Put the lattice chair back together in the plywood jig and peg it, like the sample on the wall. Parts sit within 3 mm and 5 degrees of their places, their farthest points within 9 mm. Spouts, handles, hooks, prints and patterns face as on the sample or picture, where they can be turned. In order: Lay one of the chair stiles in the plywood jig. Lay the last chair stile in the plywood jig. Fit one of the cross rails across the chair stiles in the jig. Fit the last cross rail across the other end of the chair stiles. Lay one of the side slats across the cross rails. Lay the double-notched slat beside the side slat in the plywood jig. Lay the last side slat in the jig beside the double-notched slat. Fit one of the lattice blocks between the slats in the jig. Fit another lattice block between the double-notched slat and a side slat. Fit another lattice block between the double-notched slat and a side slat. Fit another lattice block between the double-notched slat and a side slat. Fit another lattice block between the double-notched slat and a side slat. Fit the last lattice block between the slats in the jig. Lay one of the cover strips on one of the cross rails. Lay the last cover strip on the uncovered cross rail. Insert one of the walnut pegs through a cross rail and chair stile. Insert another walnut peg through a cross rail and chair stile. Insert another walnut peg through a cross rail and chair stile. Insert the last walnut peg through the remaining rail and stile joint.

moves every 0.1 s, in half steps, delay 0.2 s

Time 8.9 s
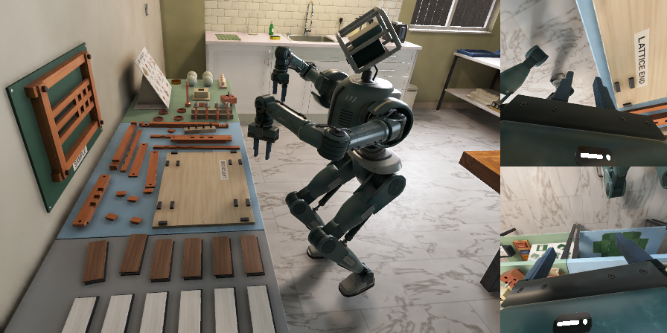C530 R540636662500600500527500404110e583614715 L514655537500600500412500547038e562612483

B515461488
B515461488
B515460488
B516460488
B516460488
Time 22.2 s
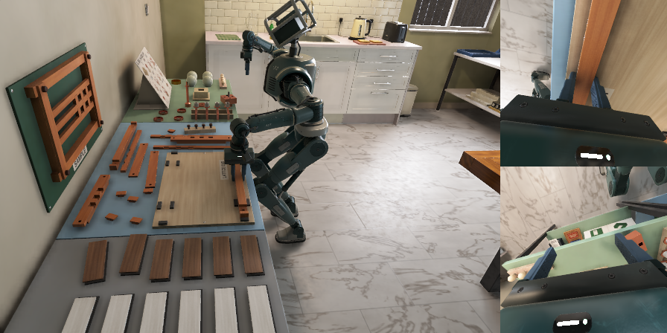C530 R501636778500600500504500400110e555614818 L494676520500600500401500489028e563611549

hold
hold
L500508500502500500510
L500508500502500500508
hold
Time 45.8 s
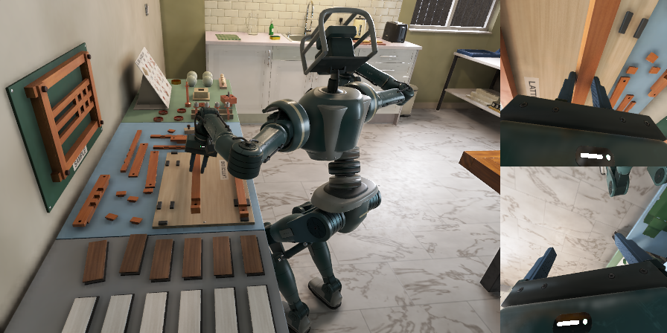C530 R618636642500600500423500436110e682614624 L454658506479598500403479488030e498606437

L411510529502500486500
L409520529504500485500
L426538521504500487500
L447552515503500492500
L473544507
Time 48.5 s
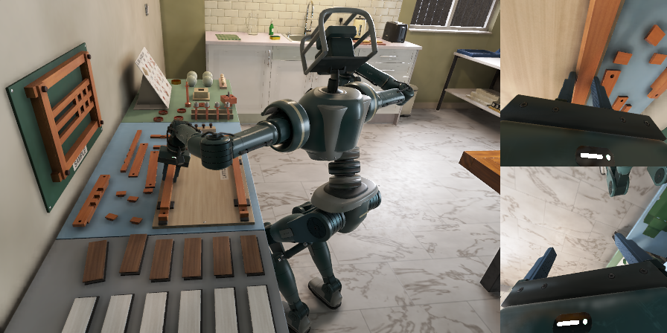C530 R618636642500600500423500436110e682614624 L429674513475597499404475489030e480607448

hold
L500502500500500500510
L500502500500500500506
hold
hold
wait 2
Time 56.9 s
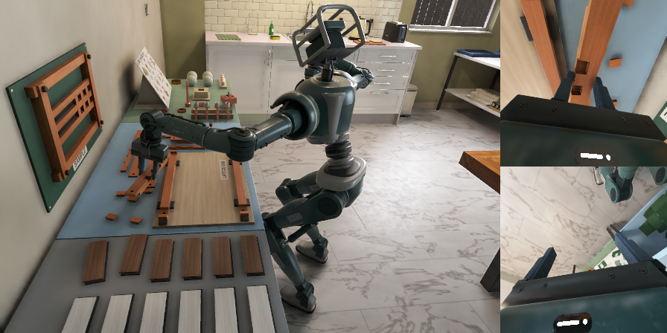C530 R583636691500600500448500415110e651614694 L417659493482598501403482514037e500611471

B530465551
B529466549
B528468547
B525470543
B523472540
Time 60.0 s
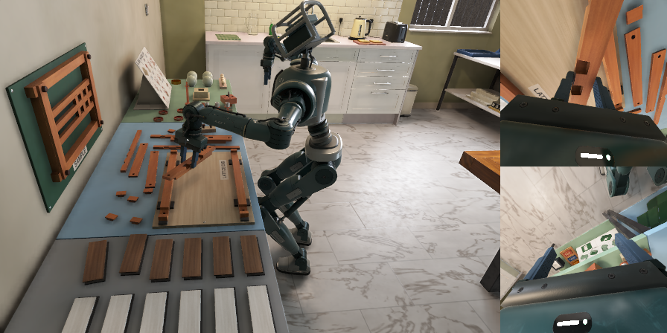C530 R531636728500600500480500402110e593614754 L447659521487599505415486552037e525613493

L506498562498534498500
L504500562500536498500
L504500562500536498500
L506498562498534498500
L506498564498536500500
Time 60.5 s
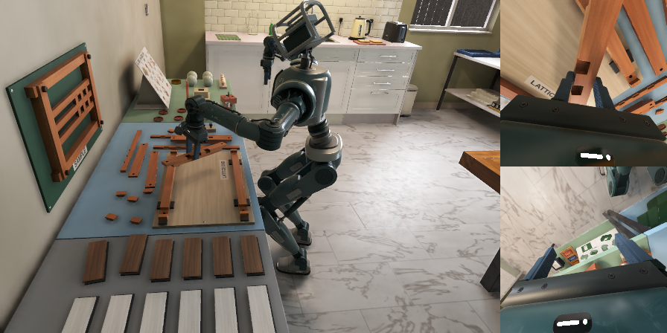C530 R531636728500600500480500402110e593614754 L448659538490599507438488577037e517615496

L506500564498536500500e466504516
L504500562498536498500
L504500562498536498500
L505506560498534500500
L504522546500530500500
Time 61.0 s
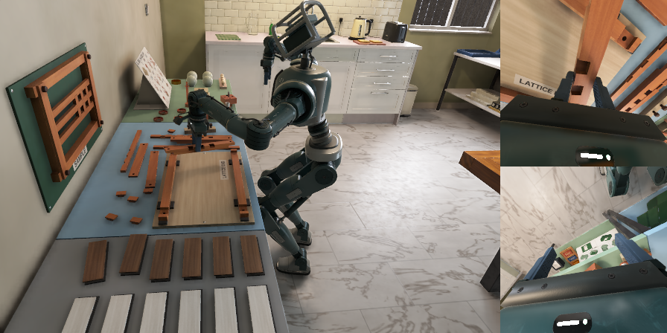C530 R531636728500600500480500402110e593614754 L450659556494600508468491594037e507618501

L504536532500524500500
L502534516500514500500
L501524506
L500512500
hold
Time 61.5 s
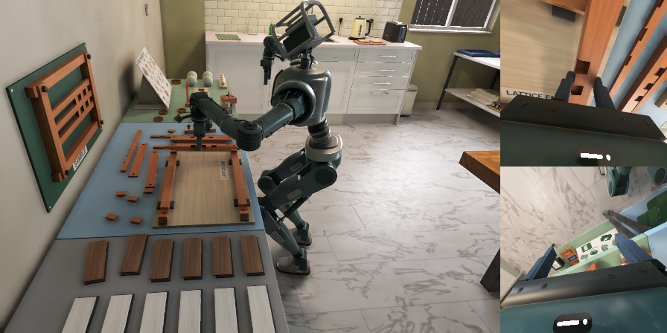C530 R531636728500600500481500402110e593614754 L451666565495600508489492599037e503621504

hold
hold
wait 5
L502506500504500500500
L502512500508500499500
L504512500
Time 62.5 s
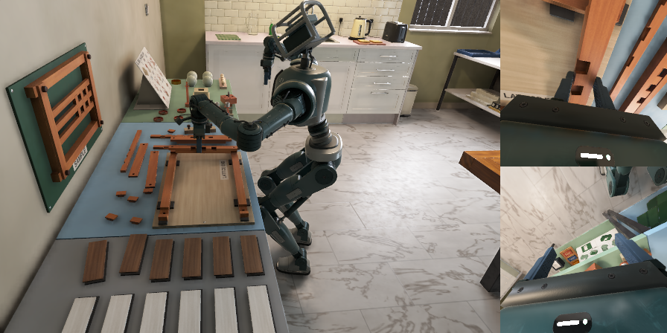C530 R531636728500600500480500402110e593614754 L451667565495600508489491599037e503621504

L506506501
L504506501498500496500
L500510500493500495500
L498512500491500495500
L498510500494500499500
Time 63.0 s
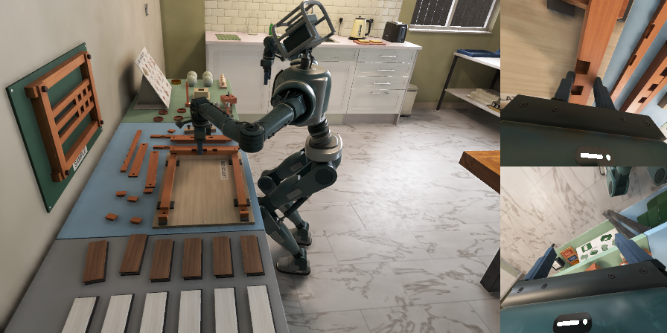C530 R531636728500600500480500402110e593614754 L452670565497599510488490599037e503622504

L499506504
L499504510
L499504508510500501500
L500506504520500502500
L500512502523500503500
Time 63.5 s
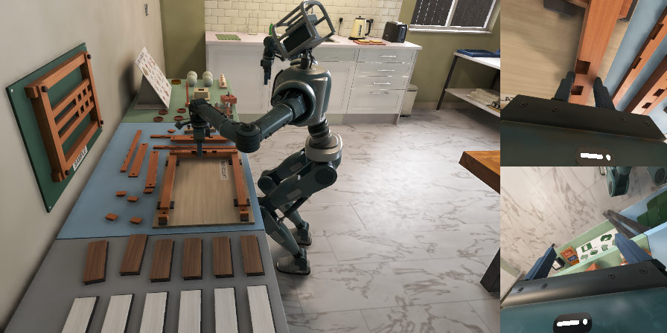C530 R531636728500600500481500402110e593614754 L451672566498600509489491599037e503623505

L500512498518500502500
L502506498510500501500
L500502498
hold
hold
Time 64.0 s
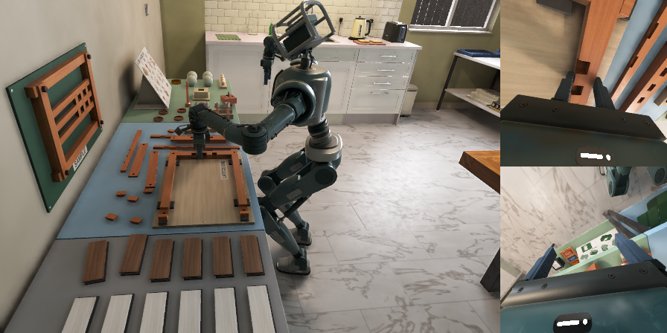C530 R531636728500600500480500402110e593614754 L451674566497597522489478597037e508622501

hold
L500502500500500500510
L500502500500500500505
hold
hold
hold
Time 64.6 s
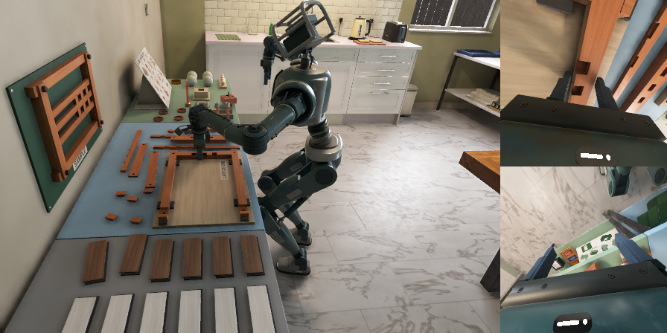C530 R531636728500600500480500402110e593614754 L451675566497598522489478597042e508622501

hold
L500484500
L500466502
L500452514
L496450533496500500500
L493468561490500499500e442498539
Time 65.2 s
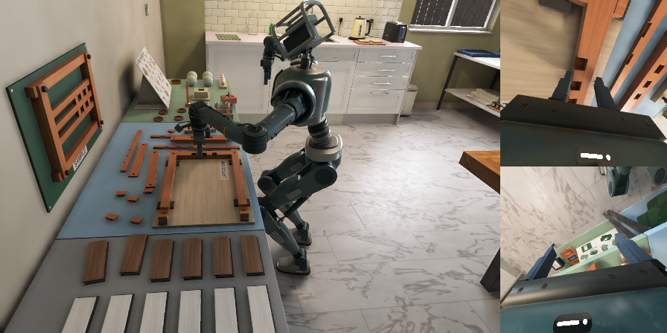C530 R531636728500600500480500402110e593614754 L451668567497598522489478597042e507621502

L493488588488502498503e423508562
L492498602486502498500e415512579
L491502606484502498500
L491502604484502498500
L492504600486500498500
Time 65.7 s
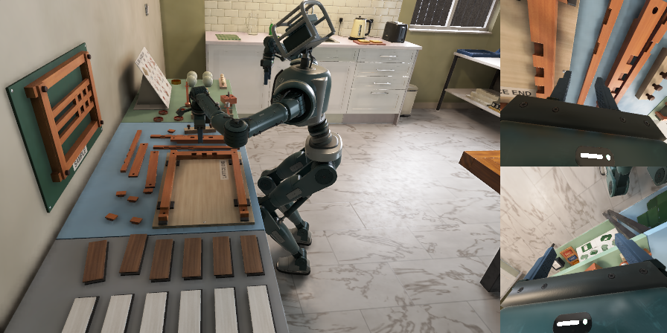C530 R531636728500600500480500402110e593614754 L450664590499600510490490599045e486623520

L494520581490500499500
L495536557492502499500
L497536529
L499526510
hold
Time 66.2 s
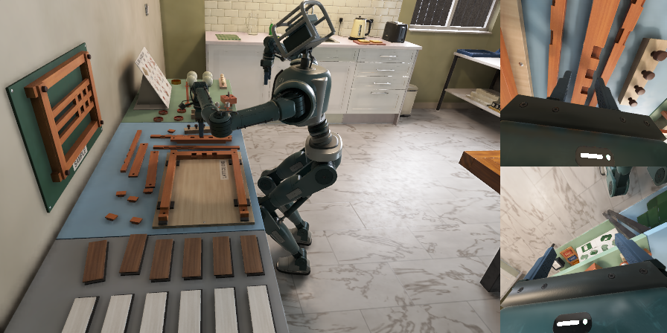C530 R531636728500600500481500402110e593614754 L448670609500600500491500600045e476626540

hold
L500500500
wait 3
L500502500
L500508500
L498520500
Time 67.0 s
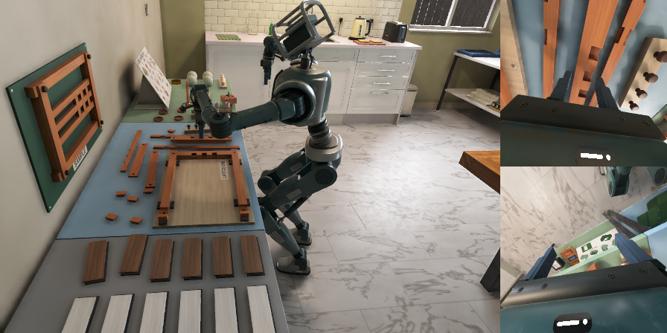C530 R531636728500600500480500402110e593614754 L448671610500600500491500600045e476627540

L500530500
L500530500
L500522500
L500512500
hold
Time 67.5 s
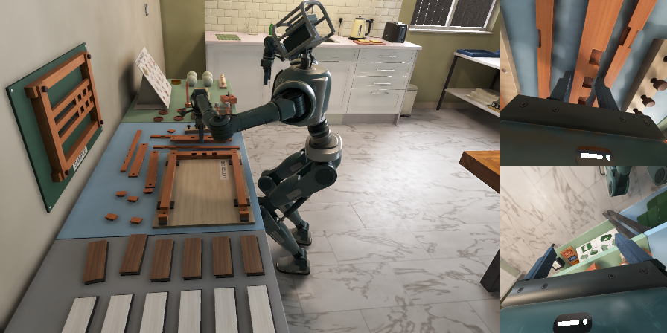C530 R531636728500600500480500402110e593614754 L448678610500600500491500600045e477630540

hold
L500500500500500500479
hold
hold
hold
hold
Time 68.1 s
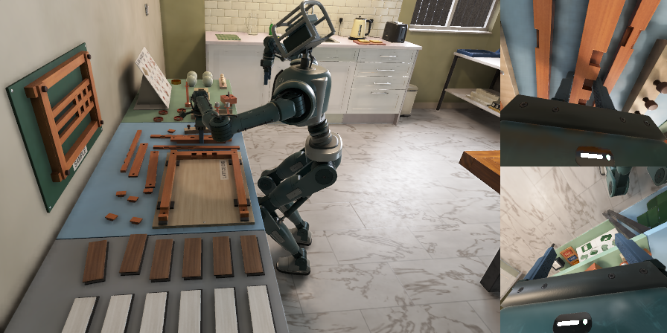C530 R531636728500600500480500402110e593614754 L448678610500600500491500600035e477630540

hold
L500484500
L500464500500498500500
L502432498500492502500
L501410494500486502500e494458497
L502422484500476500500e497462492
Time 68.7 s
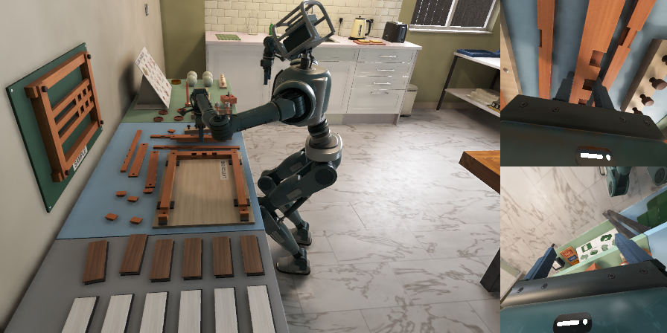C530 R531636728500600500480500402110e593614754 L448671609500600500488500599035e476627539

L503452475500466498500e502464484
L504478471500464498500e509470473
L504492471500464500500e511480472
L504500471498462500500
L504500471498462500500
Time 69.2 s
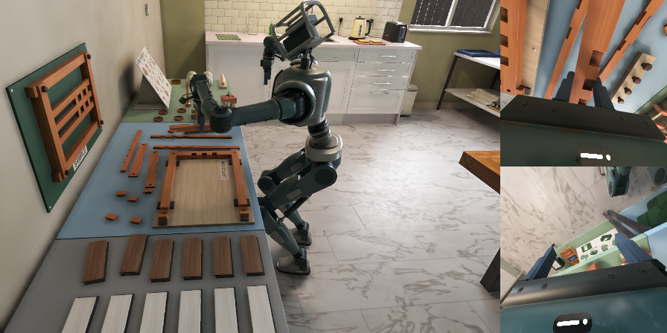C530 R531636728500600500480500402110e593614754 L449658604500600500463500593035e477618534

L502498469500464500500
L504500469500464500500
L504500471500464498500
L504500471498464498500
L504500469498464500500
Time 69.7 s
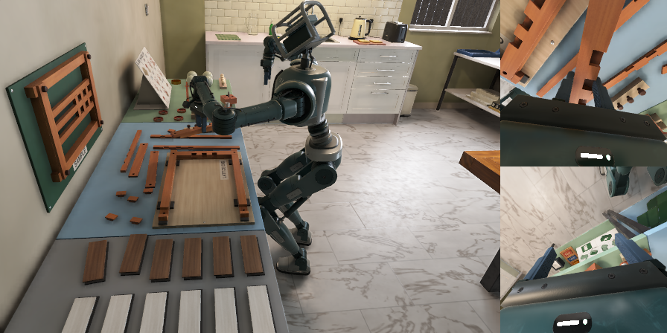C530 R531636728500600500480500402110e593614754 L450659596500600499433500574035e481618527

L504498469500464500500
L504498471500462500500
L504500471500462500500
L503500471500464498500
L503498471500464498500
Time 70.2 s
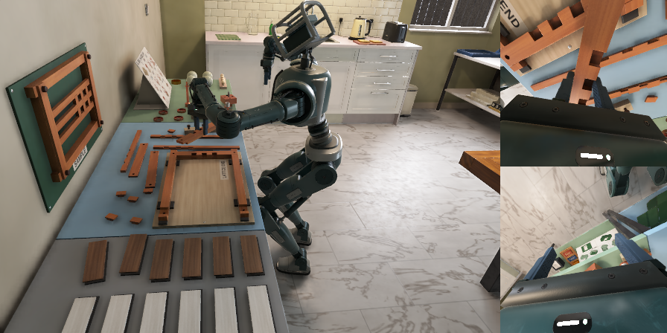C530 R531636728500600500480500402110e593614754 L451659586501600499409501542035e485618521

L504498471500464500500
L504500469498464500500
L504500469498464498500
L504500471500464500500
L504498471500462500500
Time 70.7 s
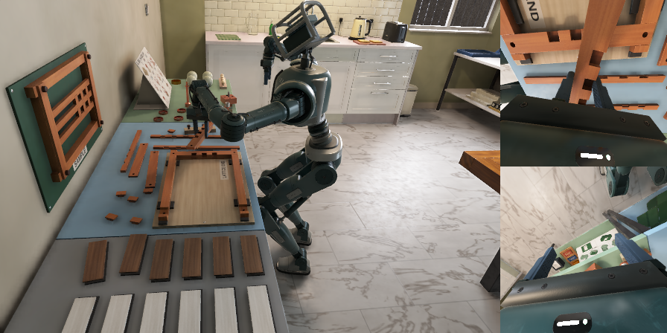C530 R531636728500600500480500402110e593614754 L452659579502600499401502512035e490618516

L504498469500462500500e521488477
L504500469500464500500e522492479
L504500471500464498500e520500481
L504500471500464498500e520496481
L504498471500464500500
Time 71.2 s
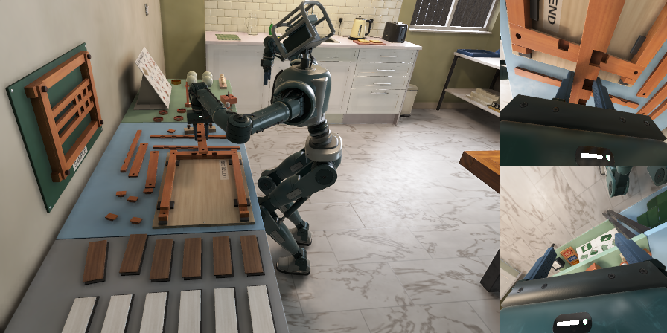C530 R531636728500600500481500402110e593614754 L453659570503600500404503473035e495617510

L504498471500464500500
L504500471500464500500
L502500469500462500500
L504498469500462498500
L504498471500464498500
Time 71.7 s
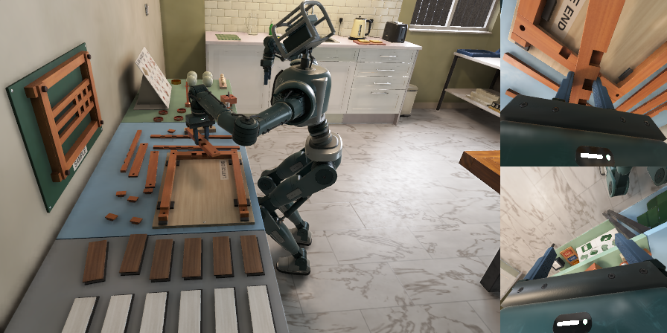C530 R531636728500600500480500402110e593614754 L454659562503600501419503441035e501616505

L504498471500464500500
L504500471502464500500
L504500469502464500500
L502498469500462500500
L503498471500462500500
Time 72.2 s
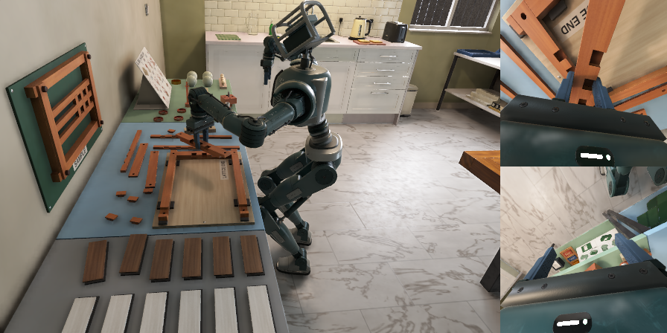C530 R531636728500600500480500402110e593614754 L455659553503600503445504417035e508616500

L504500471500464500500
L504500469500464500500
L504498471500464500500
L504498471500464500500
L504500471500464500500
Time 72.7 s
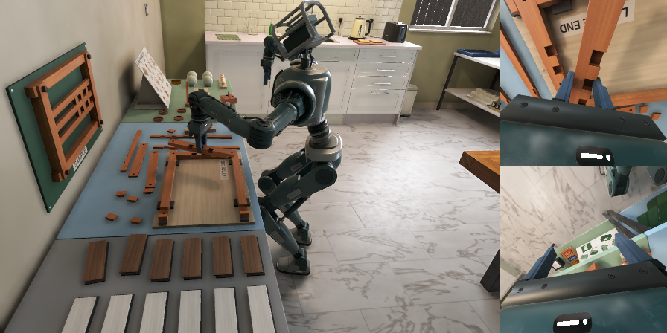C530 R531636728500600500480500402110e593614754 L456659546502600504475504403035e514615497

L504500469502462500500
L504498469502462500500
L503498473500466500500
L502498484500480500500
hold
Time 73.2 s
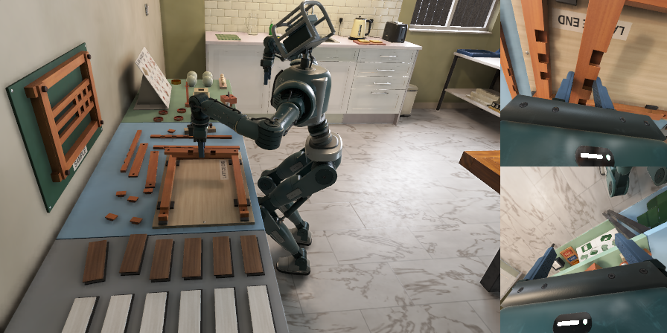C530 R531636728500600500480500402110e593614754 L457659538501600505510505401035e520614494

hold
L500500500
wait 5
L500498500
hold
hold
hold
Le494510501
L500498500498500500500
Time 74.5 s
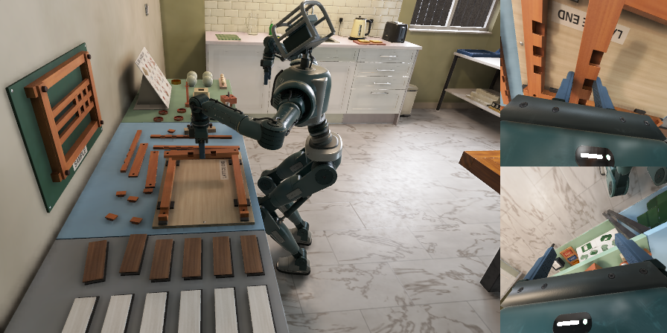C530 R531636728500600500480500402110e593614754 L457658536501600505515505401035e521613494

hold
L498498502
hold
L501498492500488500500
L503498477502474500500
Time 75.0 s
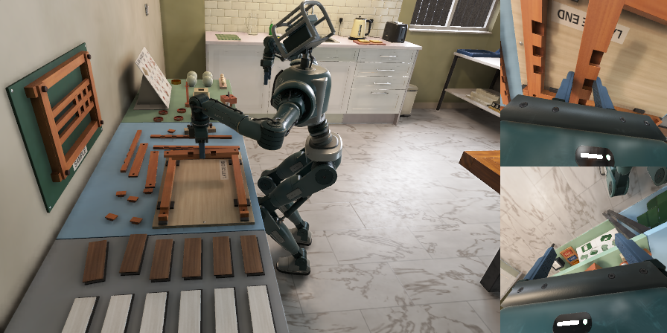C530 R531636728500600500480500402110e593614754 L457658537501600504515504401035e520614494

L504500471502464500500e523498493
L504500471500462500500e523494491
L504498471500464500500e521490493
L504498469500464502500e521488493
L504500469500464502500e522490495
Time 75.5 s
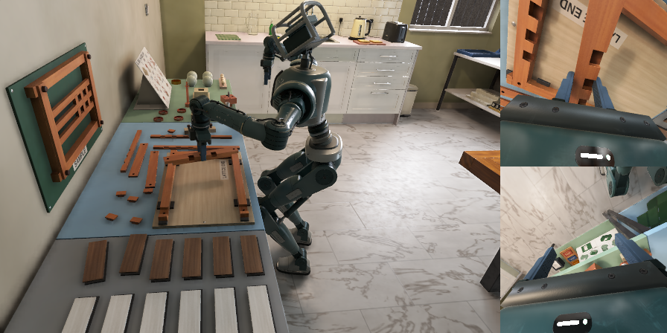C530 R531636728500600500480500402110e593614754 L458658530499600505542505409035e526612493

L504500471500464500500e522490495
L504500471500462500500
L503500471500462500500
L504498469502464500500
L504498469502464502500
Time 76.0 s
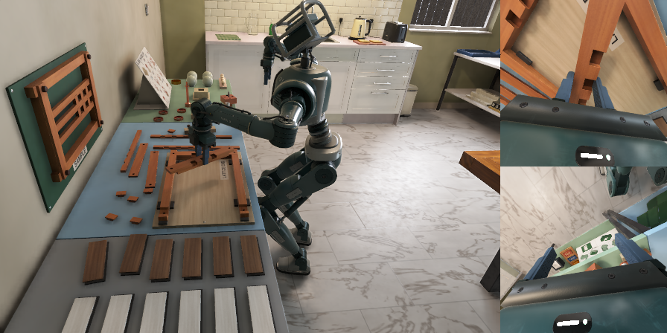C530 R531636728500600500481500402110e594613754 L459658522497600505571505430035e531610491

L504498471500462502500e521392509
Re496504500 L504498471500462500500e518384512
L502506468498456500500e512400517
Re495512505 L496500466498450500500
L494484467498448502500
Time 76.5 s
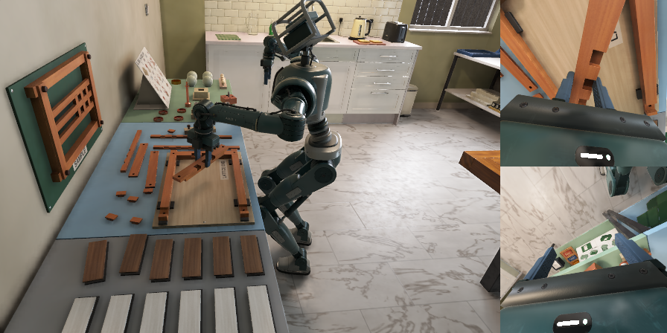C530 R531636728500600500480500402110e593615754 L461660513495600506590507457035e537601491

L500492470498456502500
L504500471500464502500
L504500471500464500500
L504498469500462500500
L504500469500464500500
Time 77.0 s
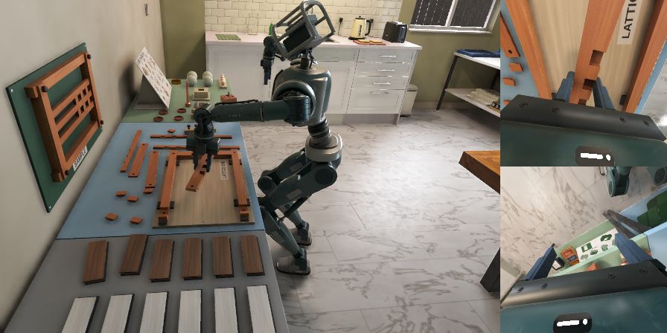C530 R531636728500600500481500402110e593614754 L461658506492600503599508494035e539589494

L504500469500464500500
L504500471500464500500
L504500471500464502500
L504498471498462502500
L504498469498462500500
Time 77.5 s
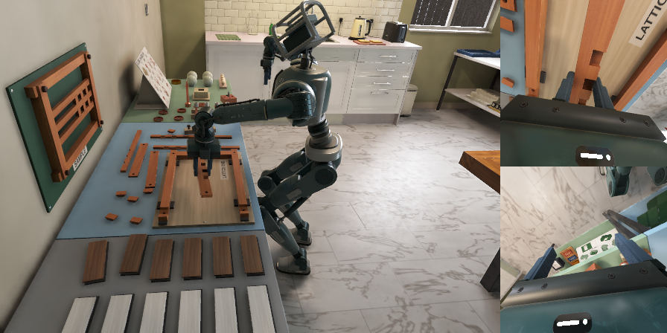C530 R531636728500600500480500402110e593614754 L462659497492600500596507529035e541587494

L504500469500464500500
L504500471500464502500
L504498471500464502500
L504498471500464500500
L504498469498464500500
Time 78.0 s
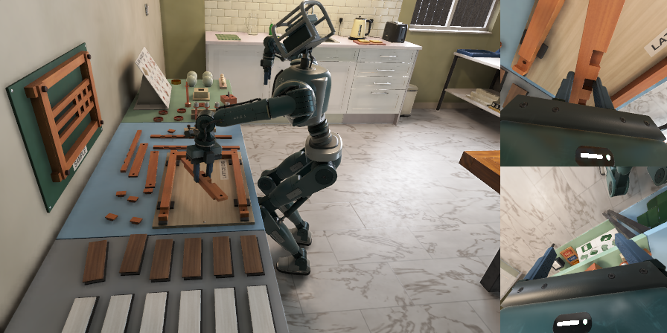C530 R531636728500600500480500402110e593614754 L463659489491600497579509561035e541585495

L504498471498464500500e495486507
L504498471500462500500e493486507
L503498471500462502500e492492503
L502500469498464502500
L504500469498464500500
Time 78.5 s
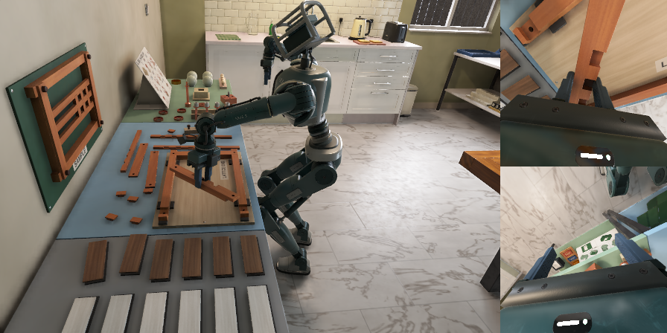C530 R531636728500600500480500402110e593614754 L465658481493600494553509585035e540582496

L504500471500464500500
L503498471500464500500
L504498471498464500500
L504502471498464500500
L504504471500462502500
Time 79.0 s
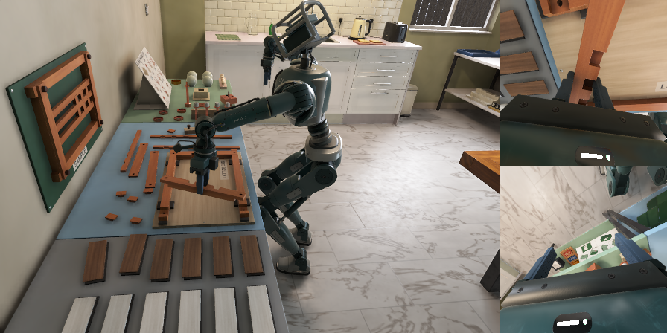C530 R531636728500600500481500402110e593614754 L466658472496599491520510597035e538583496

L503520477500466502500
L502540484498474500500e482510498
L501544490498484500500e478506501
L500532496500494500500e484504502
L500514500e492502501
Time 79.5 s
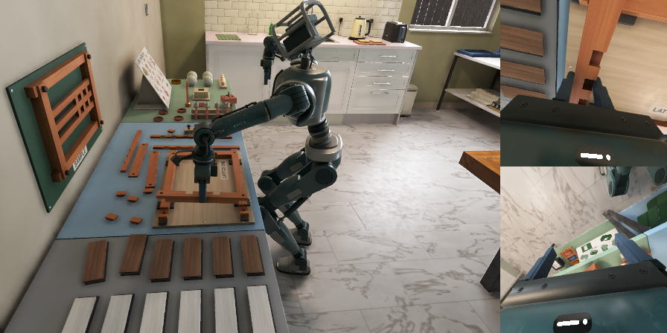C530 R531636728500600500480500402110e593614754 L466666466498599489489511599035e534585496

L500504500e496498500
Le500498500
hold
hold
hold
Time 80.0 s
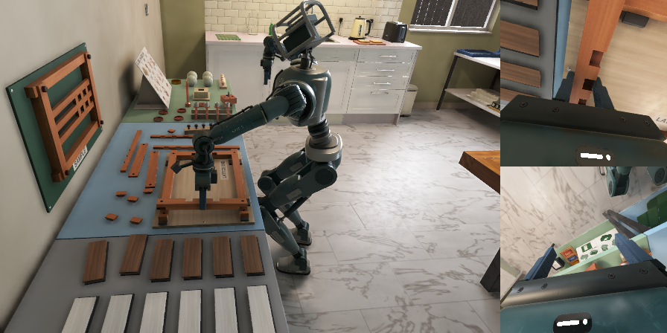C530 R531636728500600500481500402110e593614754 L466668466498599489489510599035e533585496

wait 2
L502508500500498500500
L504518500502498498500
L506516499
L506506499e496494502
L504504500496498497500e481478512
L500508500493498495500e466470520
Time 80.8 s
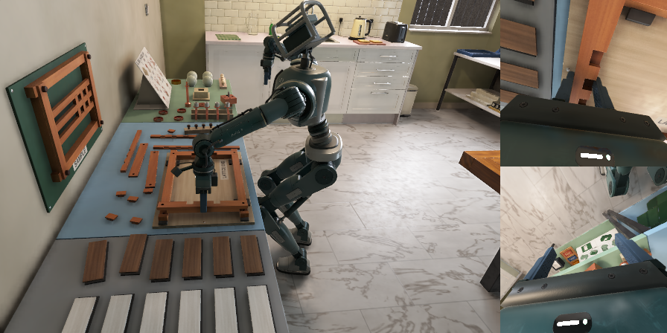C530 R531636728500600500480500402110e593614754 L468671466500600490488510599035e533586496

L496510500494500497500e465472523
L496510502494502499500e468476520
L497506506e478480517
L498506512e485488510
L497508510510502499500e500510496
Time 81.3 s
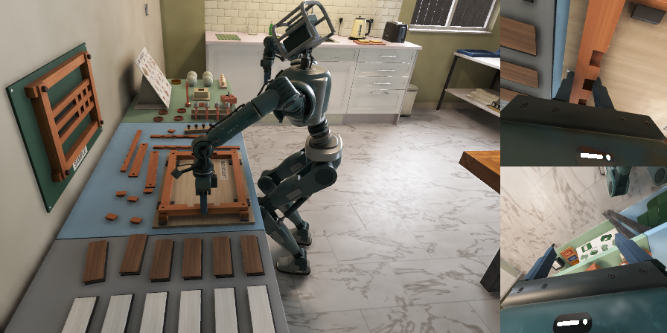C530 R531636728500600500480500402110e593614754 L468673466502599484487516598035e525578501

L499512508522502501500e510532481
L499516504524500501500
L498520502520500500500
L500516502514500496500
hold
